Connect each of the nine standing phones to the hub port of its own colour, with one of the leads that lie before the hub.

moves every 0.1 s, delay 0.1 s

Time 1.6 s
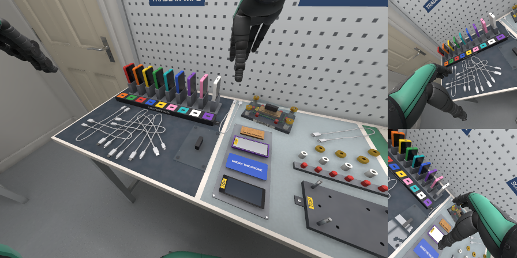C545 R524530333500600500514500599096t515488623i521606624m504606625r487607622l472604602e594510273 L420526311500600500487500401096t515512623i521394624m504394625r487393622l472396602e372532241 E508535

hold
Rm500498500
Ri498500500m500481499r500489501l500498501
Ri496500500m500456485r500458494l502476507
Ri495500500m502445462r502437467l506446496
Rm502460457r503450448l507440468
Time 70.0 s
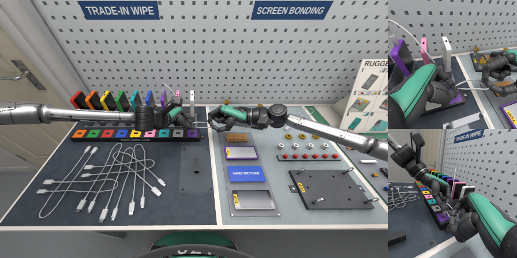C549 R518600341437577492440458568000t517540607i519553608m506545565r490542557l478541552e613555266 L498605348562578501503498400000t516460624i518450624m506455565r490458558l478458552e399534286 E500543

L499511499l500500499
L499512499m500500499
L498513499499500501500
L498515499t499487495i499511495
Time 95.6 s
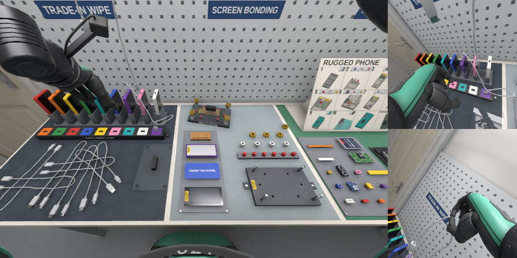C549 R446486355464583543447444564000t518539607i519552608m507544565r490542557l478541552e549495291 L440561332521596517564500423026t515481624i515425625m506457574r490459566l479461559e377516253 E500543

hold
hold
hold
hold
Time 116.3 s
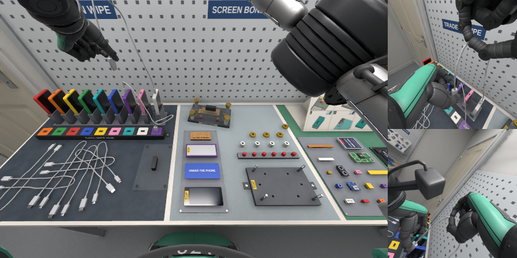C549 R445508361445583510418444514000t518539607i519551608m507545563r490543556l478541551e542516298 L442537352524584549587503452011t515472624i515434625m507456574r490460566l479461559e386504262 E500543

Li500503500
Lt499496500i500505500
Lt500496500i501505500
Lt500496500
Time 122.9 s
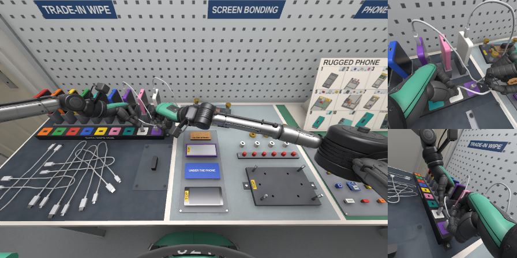C549 R465600345451586513434453558000t518539607i519551608m507545563r490543556l478541551e581562289 L443604351556581486497485401000t516460626i517449625m507455563r490457556l478458551e379532262 E500543

L500506498i503518492
L500508498t501478492i503519492
L500509498
L499511498
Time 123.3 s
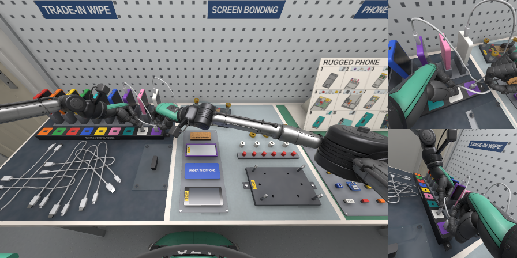C549 R465600345451586513434453558000t518539607i519551608m507545563r490543556l478541551e581562290 L443604351557581486497485401000t517459626i518449626m507455563r490457556l478458551e379532262 E500543

L499513498
L499514498
L499516497
hold
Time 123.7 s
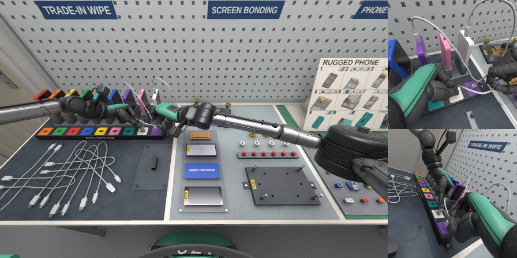C549 R465600345451586513434453558000t518539607i519551608m507545563r490543556l478541551e581563290 L443605352557581487498486401000t516460626i518449626m507455563r490457556l478458551e379533263 E500543

hold
hold
hold
Ri501494496 L500505499t500481493i502516493
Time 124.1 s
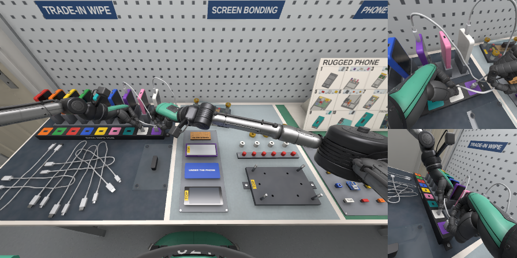C549 R465600345451586513434453558000t518539607i519551608m507545563r490543556l478541551e581563290 L443606351557581487497486401000t516460626i518450625m507455563r490457556l478458551e379533263 E500543

L500500500t500482494i502515494e501495502
Rt500503497i501499498m500500502r500499502l501500501 L501500500t500489496i501509496m500500503r500501501l500501501
Rt499496499i499507499m500499504r500498504l501499503 Lt499502498i499497499m500502507r500501504l501502505
Rt499491500i498512500m500499506r500499506l501497506 Lt499510499i498488500m499500508r500504507
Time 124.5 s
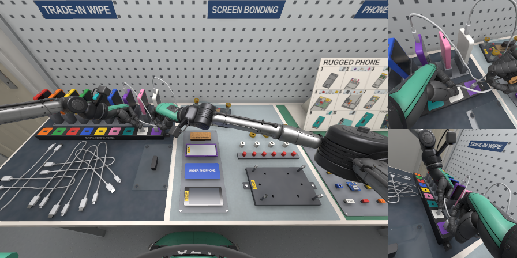C549 R465600345451586513434453558000t518539607i519552608m507545564r490542557l478541552e581562289 L443606351556581486497485401000t516460626i517449625m507456564r490457557l478459552e379532263 E500543

Rt499490502i498512501m499499508r500499504l501498507 Lt499512499i498486500m499500506r500502507
Rt500494501l500499505 Lt500511499i498486500m500500502r500501505l500500502
Rt501498500m500499504r500500502 Lt500504500i499495500m500500502r500500502l500500502
Rt500500499m500500502r500500502 L500499500m500500502r500500502
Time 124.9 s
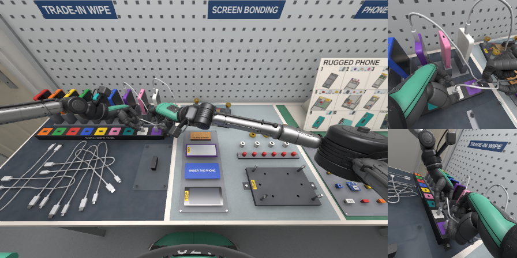C549 R465600345451586513434453558010t517529607i517565608m506544573r490541563l479539559e581562289 L443606351556581486497485401011t515472624i515435625m506456572r490460565l478460557e379532263 E500543

R500499499t500499499r500500502 L499498500t500503500i500497500l500500502
R503494498r500500502 L495495499t500504500i500497500m500500502
R506487496i500501500 L489492499t500503500i500498500
R509479494r500499501 L483487497t500503500i500497500l501501501
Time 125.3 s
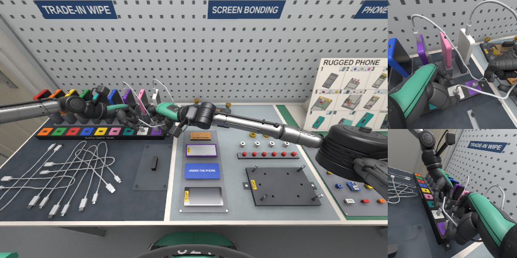C549 R466599345451586513434453558011t518529606i517565608m506544574r490541565l478539559e582562289 L442605350556581486497484401016t515475624i515432625m506456574r490460566l478460559e379532262 E500543

R509473490500499499500 L479482496t500503500i500497500
R499468486500496495500 L478473494t500505500i500495500
R486467482499493490500i500499499 L479464492t500503500i500497500
R472470479499491486500t500503499i500497498m500500499r500500499 L480456489t500504500i500496500
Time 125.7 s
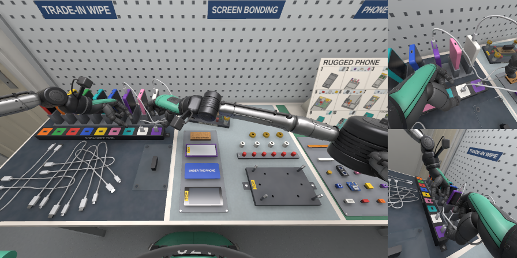C549 R467588340454588512430456556011t518529606i517566608m506544574r490540566l478539559e586557290 L434596349556582486498485401022t515479624i515428625m506456575r490460566l479461560e376531256 E500543

R465475478499490483500t500501500i500498500m500500501r500501500 L479454487500499501500
R461476478499489482500t500502500i500498500m500499500e454461521 L474458484500495503500
R461476478498489483500t500503499i500497499m500500497r500500497l501500498 L467464482501491506500
R464477479499490484500t501500500i500501500m500501500r500500501l501500500 L460472480501488507500
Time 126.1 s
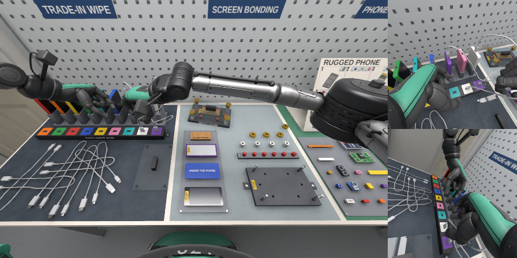C549 R454578332474597505415475546008t517530607i518564608m506543574r490541566l478539559e572542298 L424579343554583489503485401026t515481624i515425625m506456575r490460566l479461560e373531245 E500543

R467479480499491485500t501499500i500501500m500500501r500500501l500500501 L457477480501486508500
R472482483499492487500i500501501m500500502 L455481480501485509500
R477486487499493490500 L455481481501485510500
R483490491500495493500e473484497 L454482481501485510500e502513473
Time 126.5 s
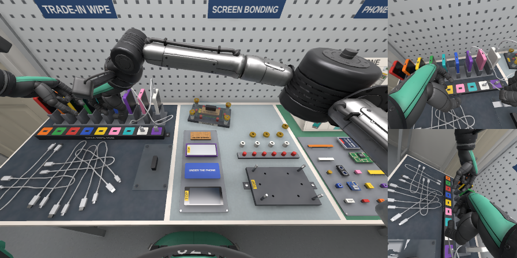C549 R442570324494600500406494535009t518530606i518564608m506543574r490540566l478539560e553531301 L405570336545589501524489404026t515481624i515424625m506456575r490460566l479461560e371534230 E500543

R489493494500497495500e480485497 L455482481501485509500
R495496497e490490498 L458482482501485509500
L461484484501486508500
L467486487501488507500
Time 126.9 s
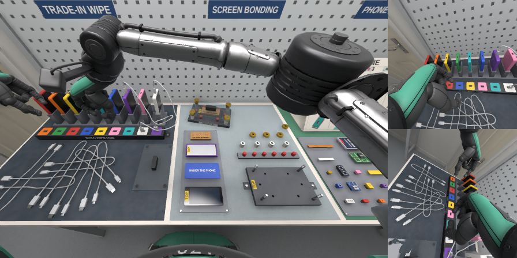C549 R438568322500600500405500531009t518530606i518564608m506543574r490540566l478539560e544526300 L387563329532594511545495411026t515481624i515424625m506456575r490460566l479461560e372539220 E500543

L473489489500491506500
R500500500 L481492492500494505500
L486494495500496503500
L493497497500497502500
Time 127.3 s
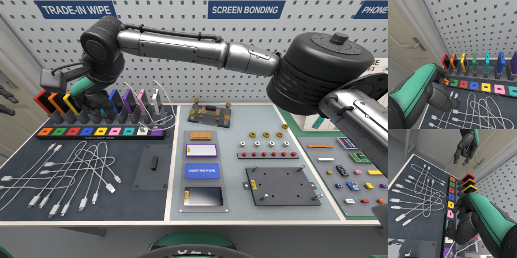C549 R438568322500600500405500531009t518530606i518564608m506543574r490540566l478539560e544526300 L376559325524596515556500417026t515481624i515424625m506456575r490460566l479461560e372541216 E500543

hold
L501500500500500500500
hold
hold
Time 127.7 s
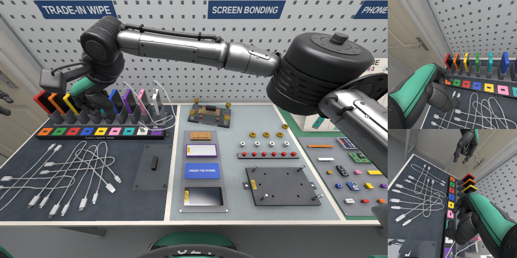C549 R438568322500600500405500531009t518530606i518564608m506543574r490540566l478539560e544526300 L375558324523596516557500418026t515481624i515424625m506456575r490460566l479461560e372541215 E500543

hold
hold
hold
hold
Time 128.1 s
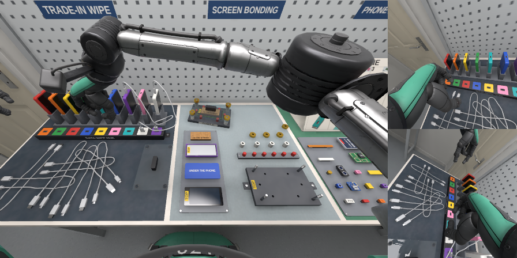C549 R438568322500600500405500531009t518530606i518564608m506543574r490540566l478539560e544526300 L375558324523596516557500418026t515481624i515424625m506456575r490460566l479461560e372541215 E500543

B500501500
B500505500
B500513500
B500523500
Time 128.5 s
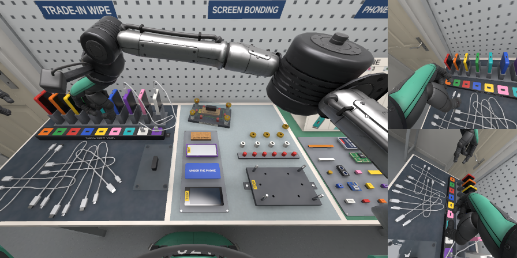C549 R438567322499600500405499531009t518530606i518564608m506543574r490540566l478539560e544526300 L375558324523596516557500418026t515481624i515424625m506456575r490460566l479461560e372541215 E500543

B500532500
B500539500
B500544500
B499548500
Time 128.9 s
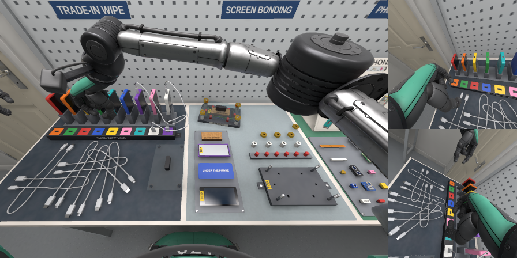C549 R438568322499600500405499531009t518530606i518564608m506543574r490540566l478539560e546526300 L375558324523596516557500418026t515481624i515424625m506456575r490460566l479461560e375541215 E500543

B499551500
B500552499
B500551499
B500549500
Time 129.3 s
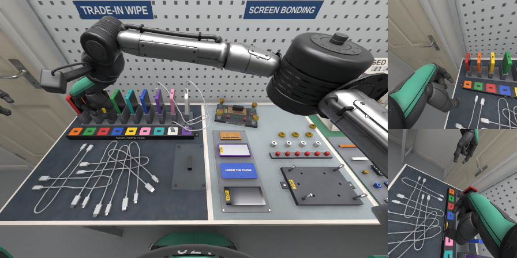C549 R438568322500600500405500531009t518530606i518564608m506543574r490540566l478539560e547526301 L375558324523596516557500418026t515481624i515424625m506456575r490460566l479461560e375541216 E500543

B500545500
B500540500
R502499500 B499533500
B500525500
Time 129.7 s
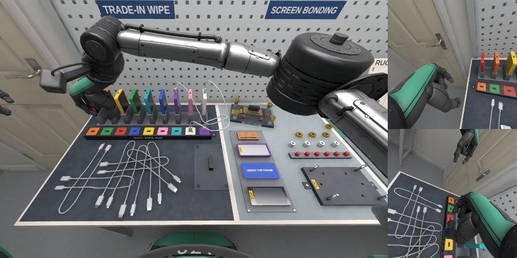C549 R438568322500600500405500531009t518530606i518564608m506543574r490540566l478539560e546526300 L375558324523596516557500418026t515481624i515424625m506456575r490460566l479461560e375541215 E500543

B500516500
B500508500
hold
hold
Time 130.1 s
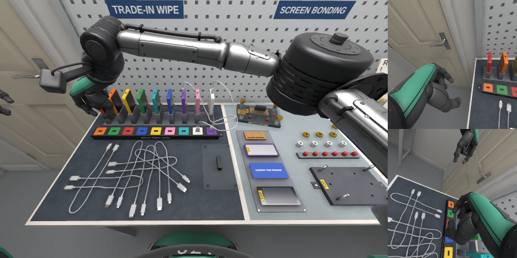C549 R438568322500600500405500531009t518530606i518564608m506543574r490540566l478539560e545526300 L375558324523596516557500418026t515481624i515424625m506456575r490460566l479461560e373541215 E500543

hold
hold
hold
L499500500
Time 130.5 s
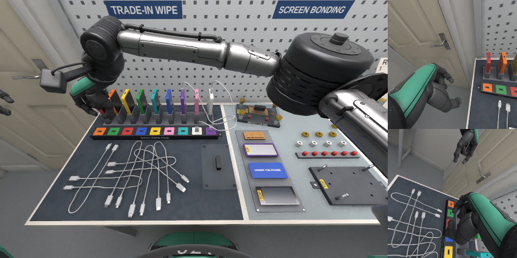C549 R438568322500600500405500531009t518530606i518564608m506543574r490540566l478539560e544526300 L375558324523596516557500418026t515481624i515424625m506456575r490460566l479461560e372541215 E500543

hold
hold
R501506500
R500513500
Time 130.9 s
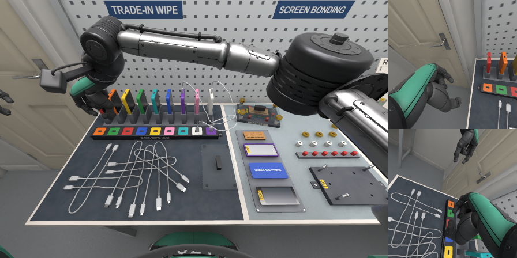C549 R438568322500600500405499531009t518530606i518564608m506543574r490540566l478539560e544526300 L375558324523596516557500418026t515481624i515424625m506456575r490460566l479461560e372541215 E500543

R500522500
R500529500500501500500
R501538500
R501544501e501518500
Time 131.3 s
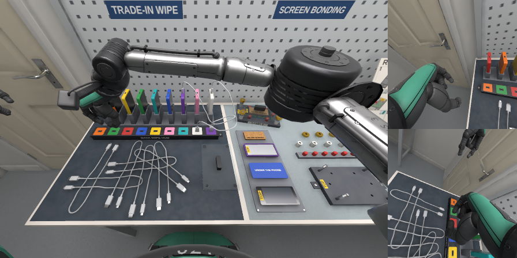C549 R438578322500600500405500532009t518530606i518564608m506543574r490540566l478539560e544530301 L375558324523596516557500418026t515481624i515424625m506456575r490460566l479461560e373541215 E500543

R501546501500501500500e500525499
R501545501e499531498
R500540500e499529497
R501533500e500526496
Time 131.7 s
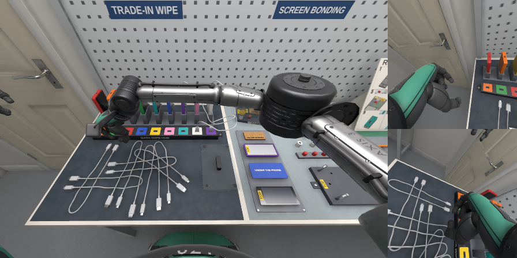C549 R438596323500600500405500533009t518530606i518564608m506543574r490540566l478539560e544540300 L375558324523596516557500418026t515481624i515424625m506456575r490460566l479461560e372541215 E500543

R501523500e499520496
R501516500500501500500e500516497
R500507501e499508498
R500503500
